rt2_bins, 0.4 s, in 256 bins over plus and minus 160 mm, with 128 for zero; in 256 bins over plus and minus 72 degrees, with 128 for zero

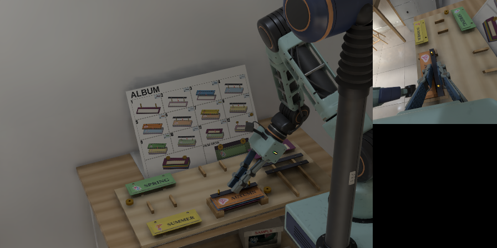R 414 150 74, -1 67 -74, 100 1 0, 15. Base. Camera -927 765 1214, 80 -28 -53, -36 -93 -5

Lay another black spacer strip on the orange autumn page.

0 128 128 128 128 128 129 199 128 128 128
